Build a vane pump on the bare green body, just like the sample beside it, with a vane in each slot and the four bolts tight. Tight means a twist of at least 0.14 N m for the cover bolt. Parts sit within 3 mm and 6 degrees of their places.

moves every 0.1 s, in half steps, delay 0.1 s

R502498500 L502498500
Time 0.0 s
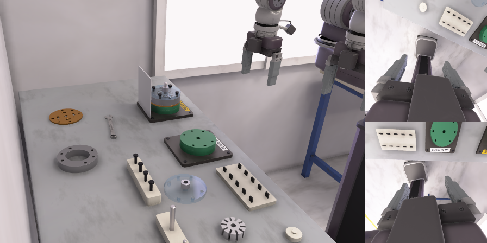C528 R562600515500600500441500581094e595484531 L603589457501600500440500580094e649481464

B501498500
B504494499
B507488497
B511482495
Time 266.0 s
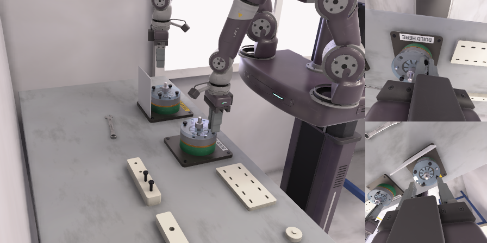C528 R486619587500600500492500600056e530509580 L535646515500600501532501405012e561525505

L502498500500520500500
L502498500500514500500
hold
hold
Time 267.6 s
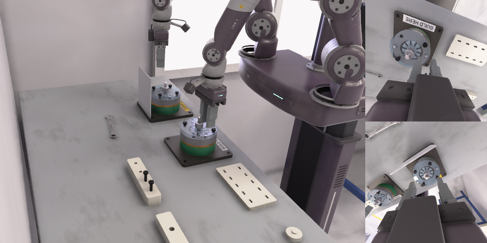C528 R486619587500600500492500600056e530509580 L527638507500600502559501420024e562520499

L443512434500396502500
L442514432500396500500
L440512433500396500500
L440512433498396500500
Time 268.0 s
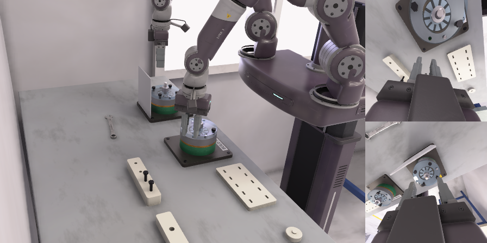C528 R486619587500600500492500600056e531509580 L512641491500600502600500493024e553527489

L440514433498396500500
L441514435498396500500
L441512435500396500500
L443512434500398500500
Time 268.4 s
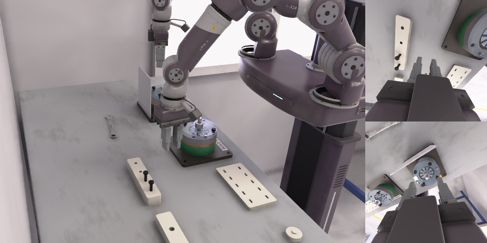C528 R486619587500600500492500600056e531509580 L500644479500600501581499558024e547533483

L445512438498398500500
L453514447498408500500
L463516458498424502500
L475524472498456502500
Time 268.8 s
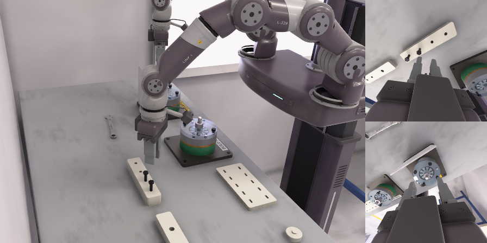C528 R486619587500600500492500600056e531509580 L488647467501600501524499597024e541543476

L485526484
L495518493
L500506498500500502500
hold
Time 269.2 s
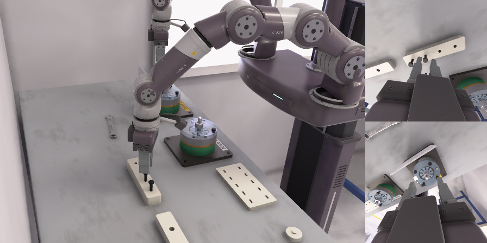C528 R486619587500600500492500600056e531509580 L485651464500600500511500599024e539550474

hold
L504510497
L504520497
L502514498
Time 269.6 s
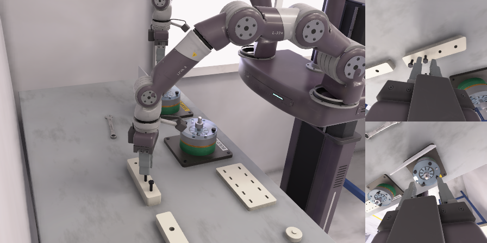C528 R486619588500600500492500600056e531509580 L485653464500600501511499599024e538551474

L502502498498500500500
hold
L504498499500500500500
hold
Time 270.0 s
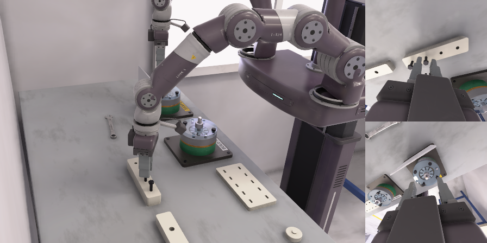C528 R486619587500600500492500600056e531509580 L485654464500600500511500599024e538552474

L502498500500500500476
hold
hold
hold
hold
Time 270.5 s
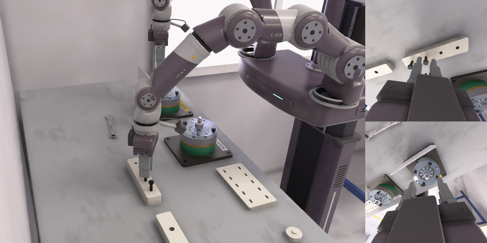C528 R486619587500600500492500600056e531509580 L485654464500600500511500599021e538552474

hold
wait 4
L502480500
L502460500
L504448499
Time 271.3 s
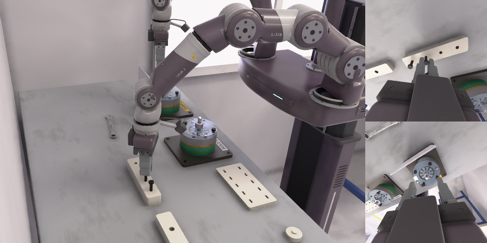C528 R486619587500600500492500600056e531509580 L485652464500600500511500599012e538551474

L509446503500498500500
L520450521500490500500
L531458540502476498500
L533470543502444498500
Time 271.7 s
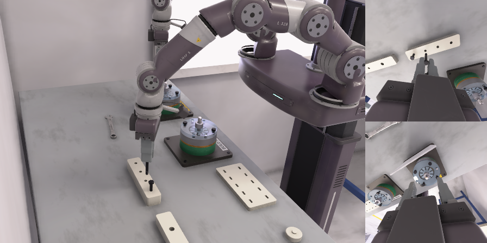C528 R486619587500600500492500600056e531509580 L487642466499600500507500600012e542542475

L533480541502412500500
L535482541502396500500
L538484544502392500500
L539484550502392500500
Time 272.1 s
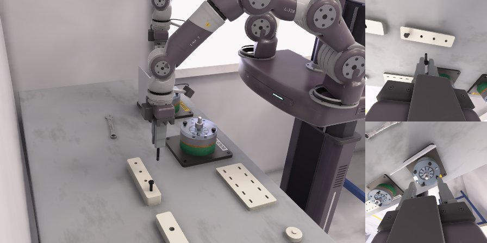C528 R486619588500600500492500600056e530509580 L494637475500600500451500587012e546534480

L544484556502392500500
L546482557502394500500
L546484557502392500500
L543486554502394500500
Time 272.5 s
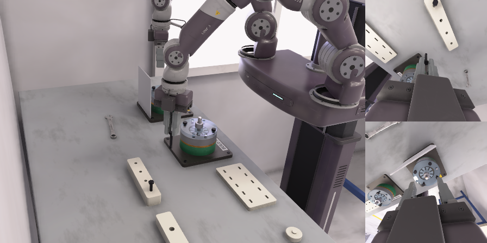C528 R486619588500600500492500600056e530509580 L504633488500600500401500515012e553525489

L541486550502394500500
L538488546502392500500
L535490543502396500500
L533492541502412500500
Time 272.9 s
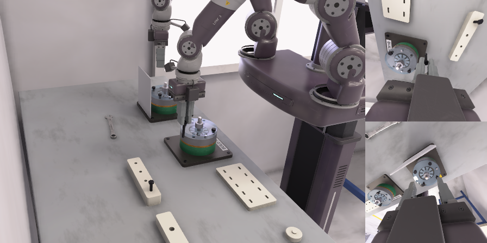C528 R486619587500600500492500600056e530509580 L511631498500600500415500447012e558521493

L533496539502432500500
L528506534502460500500
L520514523
L510510511
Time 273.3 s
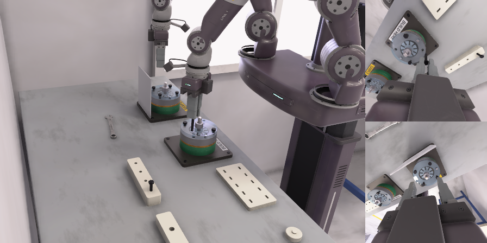C528 R486619588500600500492500600056e530509580 L518630506500600500451500413012e561519497

L505504503500500500500
hold
hold
hold
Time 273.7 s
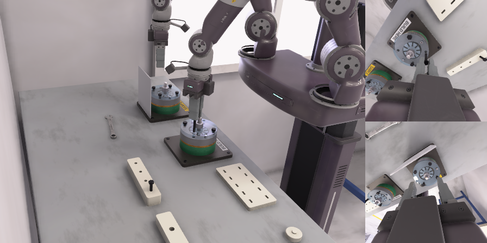C528 R486619587500600500492500600056e530509580 L519632508500600500452500412012e561520498

L502502500
L502506502500502498500
L502508502
L502510500
L504510497
